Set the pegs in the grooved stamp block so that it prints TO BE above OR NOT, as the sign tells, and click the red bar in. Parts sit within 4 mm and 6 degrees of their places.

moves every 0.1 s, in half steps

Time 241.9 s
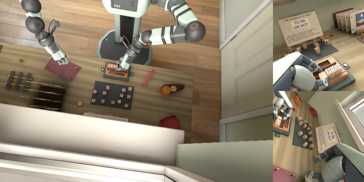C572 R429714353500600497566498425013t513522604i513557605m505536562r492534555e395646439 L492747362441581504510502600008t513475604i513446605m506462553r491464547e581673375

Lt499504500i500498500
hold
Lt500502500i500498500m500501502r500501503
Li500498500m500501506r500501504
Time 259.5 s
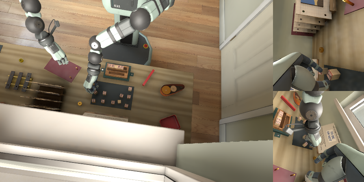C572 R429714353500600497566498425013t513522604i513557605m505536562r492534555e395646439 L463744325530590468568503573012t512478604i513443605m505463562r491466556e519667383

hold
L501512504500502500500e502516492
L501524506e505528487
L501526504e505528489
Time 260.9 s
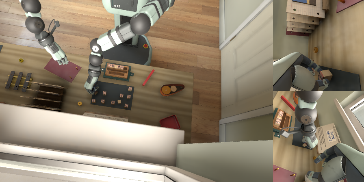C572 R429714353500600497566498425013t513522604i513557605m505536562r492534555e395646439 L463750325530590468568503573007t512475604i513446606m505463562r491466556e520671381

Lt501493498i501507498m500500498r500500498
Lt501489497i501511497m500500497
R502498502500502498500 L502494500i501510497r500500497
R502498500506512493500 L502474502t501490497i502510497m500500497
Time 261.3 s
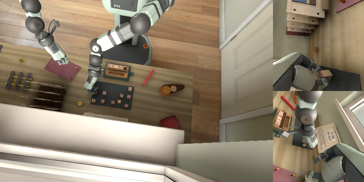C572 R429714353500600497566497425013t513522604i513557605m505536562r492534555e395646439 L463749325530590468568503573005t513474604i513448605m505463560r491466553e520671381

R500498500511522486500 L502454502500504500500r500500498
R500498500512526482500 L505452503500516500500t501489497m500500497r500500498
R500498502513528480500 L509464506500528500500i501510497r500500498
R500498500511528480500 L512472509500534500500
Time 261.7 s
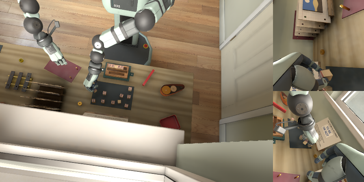C572 R429713353513599505551498414013t513522604i513557605m505536562r492534555e394648439 L463741326527590465576503565005t513473604i513448605m506463557r491466551e525664380

R500500500509528479500 L518476512500536500500m500500498r500499498
R498500502509528479500 L523482517500538500500
R499500504509528479500 L524488522500538502500
R499498504507528479500 L526494522500538502500t501490497m500500498r500499498
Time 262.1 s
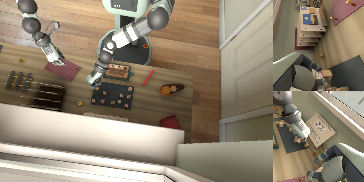C572 R429714353527596507534497406013t513522604i513557605m505536562r492534555e390652441 L466737328518589459589503545005t513473604i513448605m506463555r491465549e538658378

R500498502505528477500 L528496521502536500500
R500500502503528476500 L528498521502536500500
R499500504503528478500 L526498522500538500500e557506490
R499500504500524480500 L526498520500538500500
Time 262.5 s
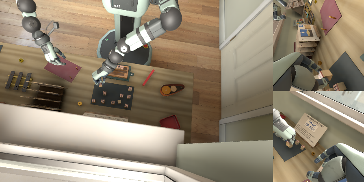C572 R429714353546589502510497401013t513522604i513557605m505536562r492534555e386657445 L472737333504589456599503515005t513473604i513448605m506463553r491464547e551657377

R500498502500520484500 L528498521500536500500
R502500502500514490500 L528498521500536500500
L528500521502538500500
L528500521502538502500
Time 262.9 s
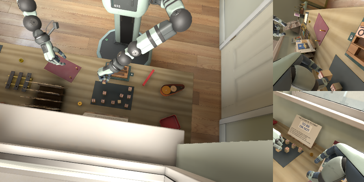C572 R429714353553585497499497400013t513522604i513557605m505536562r492534555e384661447 L477737337492590456599503488005t513473604i513448605m506463553r491464547e561657376

R502498502 L528500521500536500500
L526498520500536500500
L526498520500536500500
L527498518500538500500
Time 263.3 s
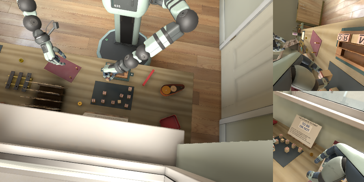C572 R429714353553585497499497400013t513522604i513557605m505536562r492534555e384661447 L482737341481590460592503461005t513473604i513448605m506463553r491464547e568658377

L527498518500538500500
L529500519502536500500
L526500520502536500500
L526500520500536500500
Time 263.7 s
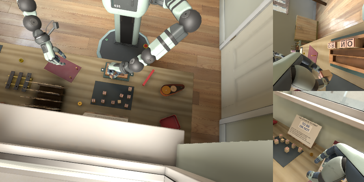C572 R429714353553585497499497400013t513522604i513557605m505536562r492534555e384661447 L487737345471590467578503438005t513473604i513448605m506463553r491464547e570658377

L526498520500536500500
L527498518500536500500
L527498518500538500500
L526500520500538500500
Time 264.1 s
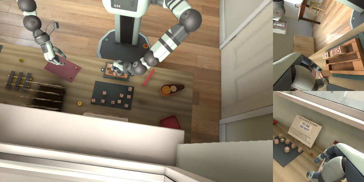C572 R429714353553585497499497400013t513522604i513557605m505536562r492534555e384661447 L492737349463590476558503419005t513473604i513448605m506463553r491464547e570658377

L524500520500536500500
L525498518500536500500
L525498518500536500500
L527500518500538500500
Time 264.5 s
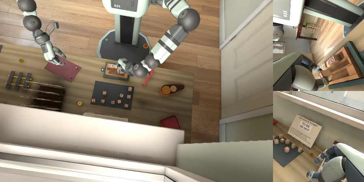C572 R429714353553585497499497400013t513522604i513557605m505536562r492534555e384661447 L497737353458590487534502406005t513473604i513448605m506463553r491464547e568657377

L526500520500538500500
L524500520500536500500
L524502520500536500500
L523504517500536500500
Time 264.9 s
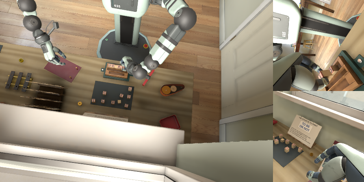C572 R429714353553585497499497400013t513522604i513557605m505536562r492534555e384661447 L502737358456590499507502400005t513473604i513448605m506463553r491464547e564656378

L521506515500532500500
L518506512500526498500
L514504511500520500500
L509502506500510500500
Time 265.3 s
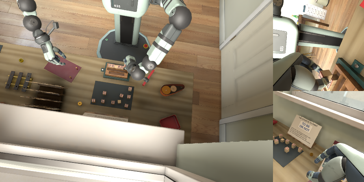C572 R428714353553585497499497400013t513522604i513557605m505536562r492534555e384661447 L506739360457590508487503401005t513473604i513448605m506463553r491464547e558655378

hold
L502498502
L502498502500500500500
L500500502
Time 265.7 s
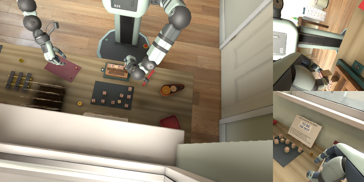C572 R429714353553585497499497400013t513522604i513557605m505536562r492534555e384661447 L506738361457590509485503401005t513473604i513448605m506463553r491464547e558655378

L498512502495500503500
L498524502491498504500e480500500
L499524504
L499516504
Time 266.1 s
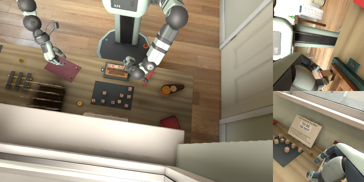C572 R428714353553585497499497400013t513522604i513557605m505536562r492534555e384661447 L505743361456590505486499401005t513473604i513448605m506463553r491464547e555655378

L500512502
L502510500
L504512501
L503512503
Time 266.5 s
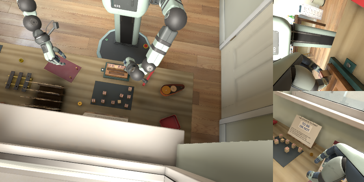C572 R429714353553585497499497400013t513522604i513557605m505536562r492534555e384661447 L505746361456590505486499401005t513473604i513448605m506463553r491464547e554656377

L502510502498500500500
L502506502
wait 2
L502500500t501492498i501508498m500499499
Lt500497499i500503499m500499500
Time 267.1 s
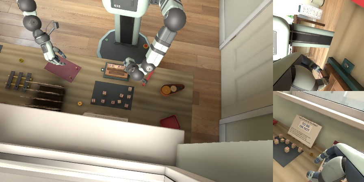C572 R429714353553585497499497400013t513522604i513557605m505536562r492534555e384661447 L505747361456590504486498401005t513473604i513448605m506463553r491464547e554657377

Lt500501500i500499500m500501500
Lm500501501
Lt500501500i500499500
Li500499500
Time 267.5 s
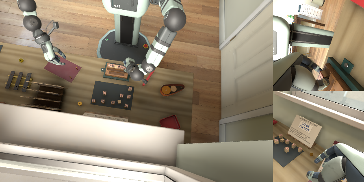C572 R429714353553585497499497400013t513522604i513557605m505536562r492534555e384661447 L505747361456590504486498401007t513475604i513447605m506463554r491464547e554657377

Lt500503500i500496500
hold
Li500496500
Li500497500
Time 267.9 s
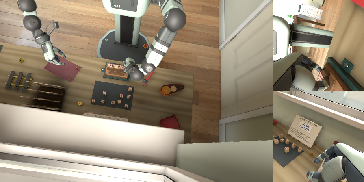C572 R429714353553585497499497400013t513522604i513557605m505536562r492534555e384661447 L505747361456590504486498401012t512478604i513443605m506463554r491464547e554657377

L502494502t500501500i500499500m500500504r500501504
L504474501500498500500m500500505r500502505
L509452498500494502500m500500505r500502506
L526442491500482502500m500500505r500501504
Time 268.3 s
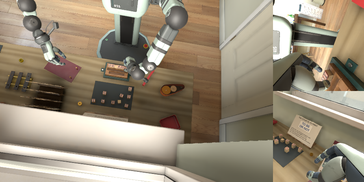C572 R428714353553585497499497400013t513522604i513557605m505536562r492534555e384661447 L506742360456590503488498401013t512478604i513442605m506464558r491466552e556654378

R504498499 L545442483502472502500r500500503
R514506485 L560450476502466502500
R526516467 L570460470500464502500
R538528449 L570464468500464502500
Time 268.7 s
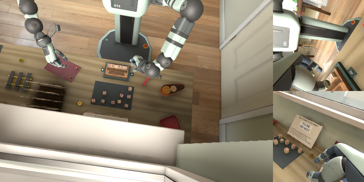C572 R430715351553585497499497400013t513522604i513557605m505536562r492534555e386659443 L515732356455589495508498400013t512478604i513442605m506464562r491466555e571648384

R544534438 L570466468502464502500
R550538431 L570466470502464500500
R553538428 L570466470500464500500
R553538428 L570464470500464502500
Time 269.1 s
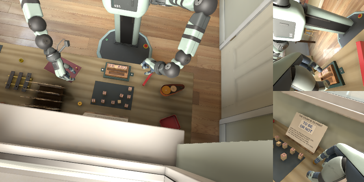C572 R441724335553585498499498400013t513522604i513557605m505536562r492534555e394657424 L532724347457588482538499407013t512479604i513442605m506464562r491466555e584647390

R550540429 L570466470500464502500
R549546433 L570466470500464502500
R547552436 L568466470500464502500
R542558448 L559470474498468500500
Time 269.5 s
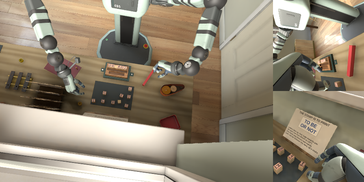C572 R451734320553585497499497400013t513522604i513557605m505536562r492534555e404663407 L547717340462588470561500421013t512479604i513442605m506464562r491466555e595647397

R535560461 L545474479498476500500
R524552476 L524484491500486500500
R516536485498500500500
R508518493
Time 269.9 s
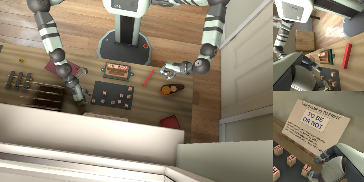C572 R457744314553585497499497400013t513522604i513557605m505536562r492534555e410670399 L554713337466587466570500429013t512479604i513442605m506464562r491466555e599647401

hold
hold
L500498502
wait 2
R497498503 L498500502
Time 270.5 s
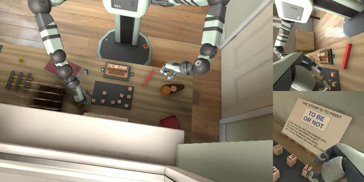C572 R458746313553585497499497400013t513522604i513557605m505536562r492534555e411671398 L554713337466588466570500429013t512479604i513442605m506464562r491466555e598647400

R495498503 L496500501
hold
L497498503
hold
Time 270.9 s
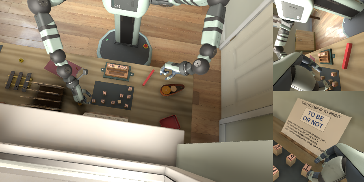C572 R457746313553585497499497400013t513522604i513557605m505536562r492534555e410671398 L553713337466587466570500429013t512479604i513442605m506464562r491466555e598647400

hold
R510510502
R518522500502502498500
R518524500
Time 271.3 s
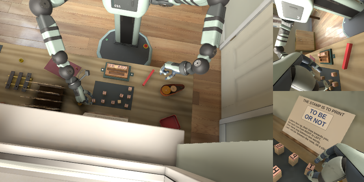C572 R460749313553585497498498400013t513522604i513557605m505536562r492534555e412672397 L553713337466587466570500429013t512479604i513442605m506464562r491466555e598647400

R512518501
hold
R502502502
hold
L500498502
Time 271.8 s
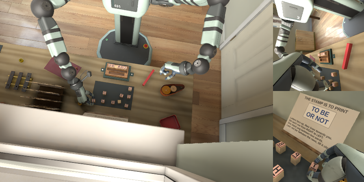C572 R461751313553585497498498400013t513522604i513557605m505536562r492534555e413674396 L553713337466587466570500429013t512479604i513442605m506464562r491466555e598647400

Rt500501500i500499500
Rt500505500i500495500
hold
Rt500502500i500498500
Rt500506498i500494498m500500499r500500499
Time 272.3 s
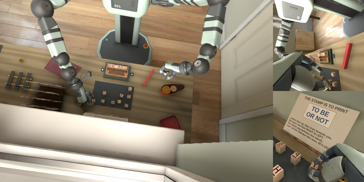C572 R461751313553585497498498400008t513525604i513554605m505536562r492534555e413674396 L553713337466587466570500429013t512479604i513442605m506464562r491466555e598647400

Rt500510497i501490497m500500497r500500497
R500494502t500511497i501490497
R499474504t501510497i502490497m500500497e495494505
R502450509m500500497r500500498
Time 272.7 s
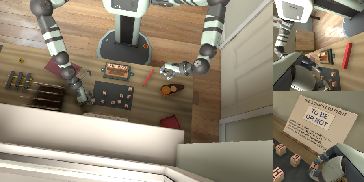C572 R461748313553585497498498400005t512527604i513552605m506536559r492534552e412673396 L553713337466588466570500429013t512479604i513442605m506464562r491466555e598647400

R514440532498504502500r500500498
R526444557498508502500m500500497r500500498
R540466580500508500500
R547488594500508500500m500500497r500500498
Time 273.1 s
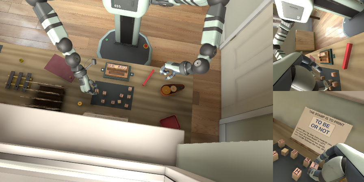C572 R468738326553585494493497400005t513527604i514552605m506536555r492534550e409663403 L553713337466587466570500429013t512479604i513442605m506464562r491466555e598647400

R550500599500508500500
R550502597500508500500
R549502595502506498500m500501499r500501498
R546504590502506498500
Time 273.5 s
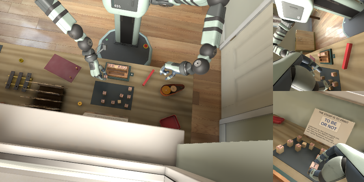C572 R477738343552585491488497401005t513527604i514552605m506537553r492534548e409657407 L553713337466587466570500429013t512479604i513442605m506464562r491466555e598647400

R536508571500506500500e516490493
R524510548
R511508525r500501500
hold
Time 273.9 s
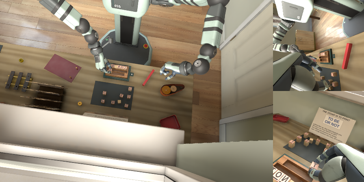C572 R483740354552585490485497401006t513527604i514552605m506537553r492535547e412655405 L553713337466587466570500429013t512479604i513442605m506464562r491466555e598647400

hold
hold
R501506504504506499500
R501516506506510499500
R501518506504508499500
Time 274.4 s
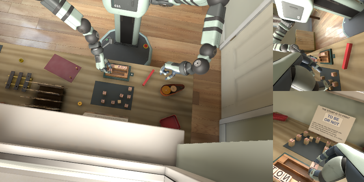C572 R483741355552585490483499401006t513527604i514552605m506537553r492536547e414655404 L553713337466587466570500429013t512479604i513442605m506464562r491466555e598647400

R499516504
R497512503
R498510502
R498510502
